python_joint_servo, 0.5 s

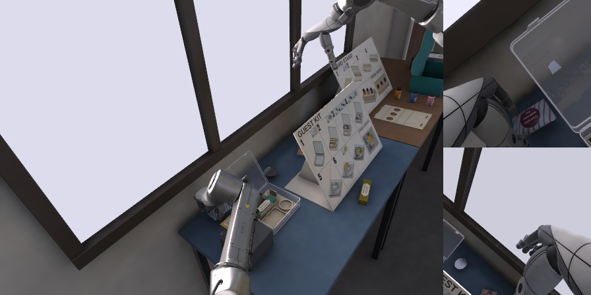R joints 66 87 -30 99 -94 87 -151, 576 -382 419, 0 0 -100, 100 0 0, 104, tips 9 -10 133, 25 112 135, 7 113 135, -11 113 131. L joints 56 27 -62 88 29 -72 62, 736 33 42, 0 0 -100, -99 14 0, 22, tips 14 -25 134, 16 -77 135, 7 -48 68, -11 -46 60. Torso joints 665. Base. Camera 234 458 780, 56 -58 -59, -78 -60 -15
right.servo_j([1.151, 1.525, -0.531, 1.726, -1.649, 1.519, -2.640])
right.gripper.move(0.104)
right.move_thumb(0.009, -0.010, 0.133)
right.move_index(0.025, 0.112, 0.135)
right.move_middle(0.007, 0.113, 0.135)
right.move_ring(-0.011, 0.113, 0.131)
left.servo_j([0.977, 0.468, -1.075, 1.533, 0.507, -1.253, 1.084])
left.gripper.move(0.022)
left.move_thumb(0.014, -0.025, 0.134)
left.move_index(0.016, -0.077, 0.135)
left.move_middle(0.007, -0.048, 0.068)
left.move_ring(-0.011, -0.046, 0.060)
torso.move(0.665)
base.move(0.000, 0.000, 0.000)

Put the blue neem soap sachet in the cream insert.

right.servo_j([1.151, 1.525, -0.531, 1.724, -1.649, 1.519, -2.642])
left.servo_j([1.011, 0.624, -1.038, 1.739, 0.660, -1.249, 0.899])
left.gripper.move(0.006)
left.move_thumb(0.014, -0.040, 0.131)
left.move_index(0.017, -0.062, 0.132)
